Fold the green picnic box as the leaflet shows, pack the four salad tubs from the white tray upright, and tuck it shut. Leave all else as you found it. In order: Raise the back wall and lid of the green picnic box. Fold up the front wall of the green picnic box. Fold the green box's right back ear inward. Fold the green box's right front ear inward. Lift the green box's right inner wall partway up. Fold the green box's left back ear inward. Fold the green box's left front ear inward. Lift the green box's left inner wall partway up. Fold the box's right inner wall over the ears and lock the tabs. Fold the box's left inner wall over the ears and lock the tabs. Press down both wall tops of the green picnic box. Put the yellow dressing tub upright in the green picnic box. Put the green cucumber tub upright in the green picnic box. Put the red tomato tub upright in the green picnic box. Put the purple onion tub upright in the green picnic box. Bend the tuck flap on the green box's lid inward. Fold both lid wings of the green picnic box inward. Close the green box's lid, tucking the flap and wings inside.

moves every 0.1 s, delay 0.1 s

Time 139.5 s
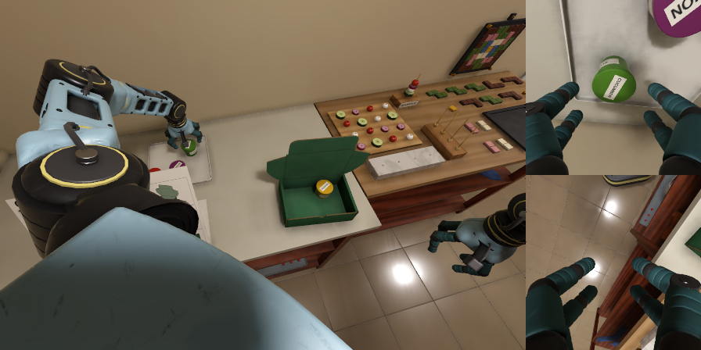C556 R614633287500600500434500575039t518473631i519528632m481528631r481473631e621556214 L430665402489596527407500463074t518545631i519455631m481455631r481545631e426562330 E541556

hold
hold
hold
Lt500498500i500501500m500501500r500498500
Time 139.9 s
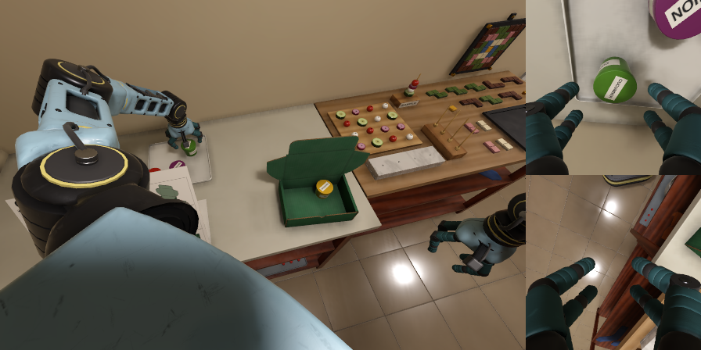C556 R614633287500600500434500575039t518473631i519528632m481528631r481473631e621556214 L431665401489596527407500463074t518545631i519455631m481455631r481545631e426561330 E541556

L499503498t500494500i500505500m500505500r500495500
L499509498r500495500
L499519498t500494500i500505500m500505500r500495500
L500526498t500495500i500505500m500505500r500495500
L500525498t500495500i500505500m500505500r500495500
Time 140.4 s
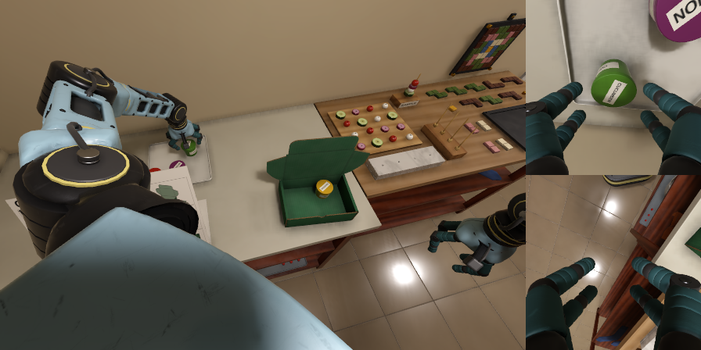C555 R614633287500600500434500575039t518473631i519528632m481528631r481473631e621556214 L431668401489596527407500463064t518539631i519459631m481459631r481541631e428563330 E541556

L500519498t500495500i500505500m500505500r500495500
L500511498501500500500t500495500i500505500m500505500r500495500
Lt500495500i500505500m500505500r500495500
Lt500495500i500505500m500505500r500495500
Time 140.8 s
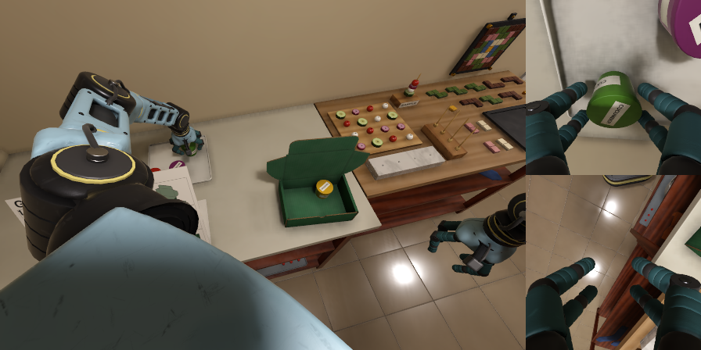C556 R614633287500600500434500575039t518473631i519528632m481528631r481473631e620556213 L430675401489596527407500463053t518533631i519464631m481464631r481535631e432569331 E541556

Lt500495500i500505500m500505500r500495500
Lt500495500i500505500m500505500r500495500
Lt500495500i500505500m500505500r500495500
Lt501500500i500505500m500500499r500501500
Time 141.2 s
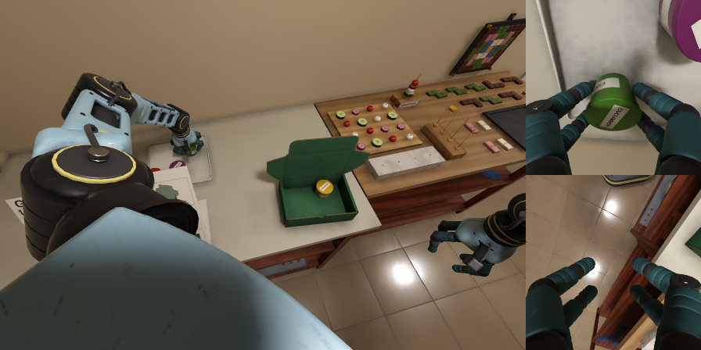C556 R614633287500600500434500575039t518473631i519528632m481528631r481473631e621556214 L431676401489596527407500463041t518527631i519470631m481469631r481531631e432569332 E541556

Lt500501500i500505500m500500499r500501500
Lt500497499i500504499m500505499r500495499
Lt500490498i500513497m500515498r500485497
Lt500484496i500522493m500523494r500476493
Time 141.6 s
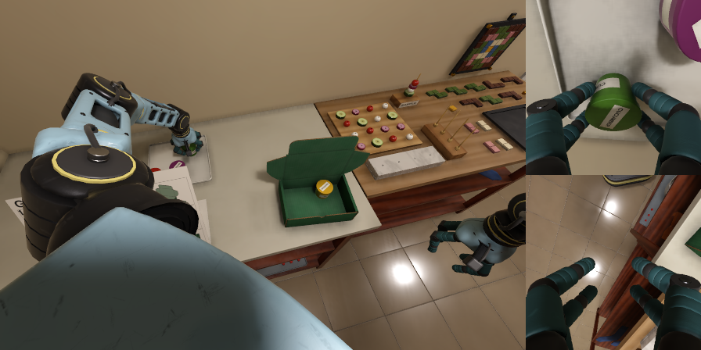C556 R614633287500600500434500575039t518473631i519528632m481528631r481473631e620556214 L431676401489596527407500463037t519527631i519473631m481469631r481531631e432569331 E541556

Lr500478494
L500495499t500490497i500517495m500518496r500483496
L500489499
L500477499
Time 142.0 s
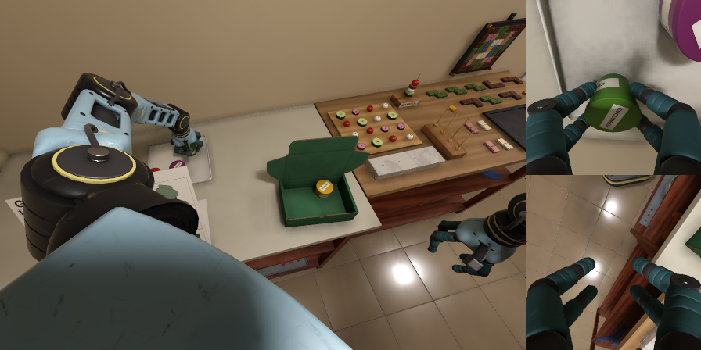C556 R614633287500600500434500575039t518473631i519528632m481528631r481473631e620556214 L431676401489596527407500463033t519524631i519475631m481471631r481528631e432569331 E541556

L500462498
L503454498t499489497i500518494m500519495r500482495
L508453498t499487497i500521493m500521494r500479495
L521462498500501500500t499486496i500523492m500524493r500477493
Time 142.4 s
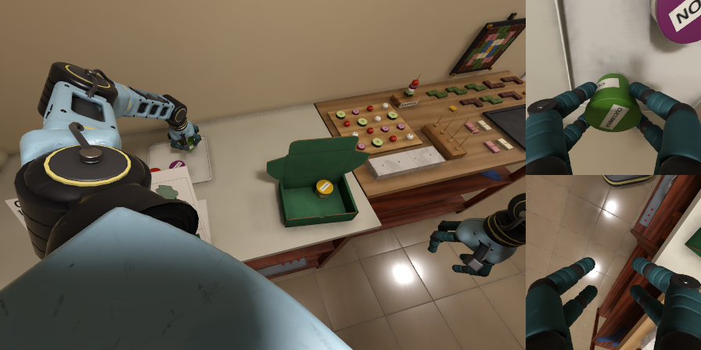C556 R614633287500600499434500575039t518473631i519528632m481528631r481473631e621556213 L431666401489596527407500463033t519524630i519475631m481471631r481528631e426562329 E541556

L537475498t500485495i500524491m500525492r500476492
L555485496500502500500
L571491494500503500500r500477493e519500514
L576493485500504500500
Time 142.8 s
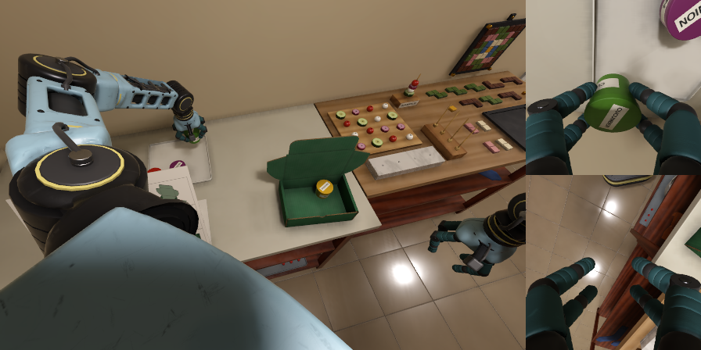C555 R614633287500600500434500575039t518473631i519528632m481528631r481473631e621556214 L441656401489596528407500464033t519524630i519475631m481472631r481527631e424558328 E541556

L572493472500505500500
L560494453500505500500
L547495435500505499500
L536496421500505499500
